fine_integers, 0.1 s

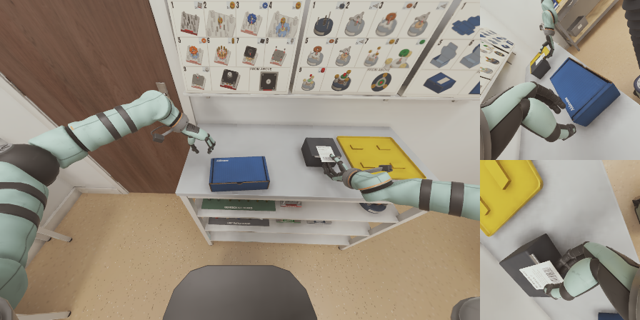R 517 -347 77, 98 18 0, 0 0 -100, 30, tips 13 18 105, 17 60 105, 3 60 106. L 524 135 125, 1 -1 -100, -5 100 -1, 30, tips 13 -18 104, 17 -61 105, 4 -61 105. Base. Head 0 45. Camera 118 -1 549, 65 0 -76, 0 -100 0
51705,-34676,7661,-12921,10745,-10713,2979,1293,1787,10487,1741,6035,10517,315,6017,10552,52357,13516,12516,-826,31336,-161,3019,1265,-1791,10409,1732,-6061,10517,373,-6079,10493,0,0,0,5,7801

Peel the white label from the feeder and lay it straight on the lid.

51694,-34698,7663,-12921,10748,-10721,1977,1293,2387,10487,1741,5635,10517,315,5417,10552,52358,13494,12514,-825,31338,-159,3036,1285,-1797,10387,1730,-6081,10520,374,-6099,10499,-1,20,-1,8,7800
